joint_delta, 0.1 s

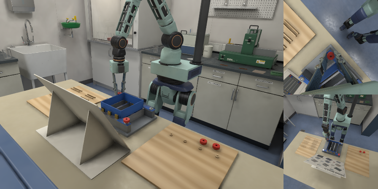R joints 26 27 10 128 -11 25 109, 382 -115 89, 0 0 -100, -89 46 0, 27. Torso joints 441. Base. Camera 1103 628 521, -72 -57 -40, -63 77 3

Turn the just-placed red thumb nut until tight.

R483499481500520499547491 B500500500
